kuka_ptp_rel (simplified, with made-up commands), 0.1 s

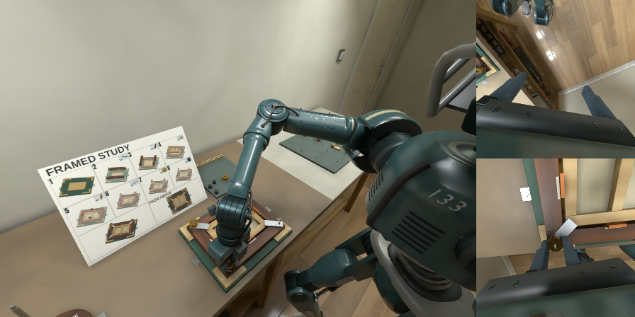R joints 97 12 -115 87 -81 67 114, 464 -20 860, 0 0 -100, -68 -74 0, 26. L joints -19 123 29 123 120 -78 44, 349 290 1056, 0 0 -100, 0 100 0, 110. Torso joints 378. Base. Camera 482 296 1432, -6 -82 -57, -100 3 6

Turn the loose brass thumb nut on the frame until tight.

R: PTP_REL {A1 0.70, A2 -0.31, A3 -0.87, A4 0.03, A5 0.82, A6 -0.66, A7 12.61}
R: GRIP(14.7)
L: PTP_REL {A1 0.07, A2 -0.01, A3 0.02, A4 -0.04, A5 0.06, A6 -0.09, A7 -0.04}
